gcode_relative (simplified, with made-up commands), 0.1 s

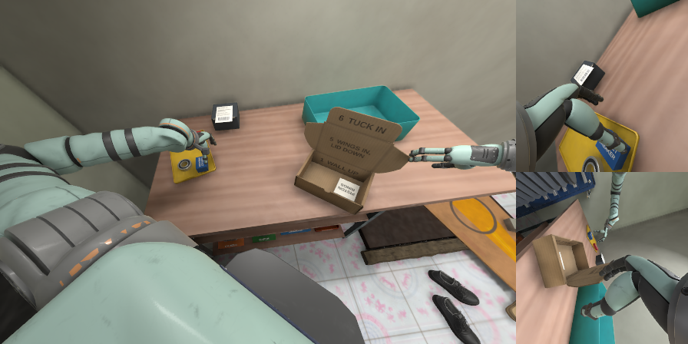R 579 -156 979, 31 44 -84, -38 87 31, 60, tips 13 3 104, 18 75 106, 4 76 105. L 363 456 887, 2 0 -100, -92 -38 -2, 80, tips 12 7 104, 17 -83 106, 3 -86 105. Base. Head 33 50. Camera 117 43 1366, 45 35 -82, 54 -84 -6

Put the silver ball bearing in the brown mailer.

T1 G91 G1 X0.0 Y0.0 Z0.0 A0.0 B0.0 C0.0 S60.3
T2 G91 G1 X-15.3 Y24.4 Z-2.1 A0.1 B0.1 C1.4 S79.6
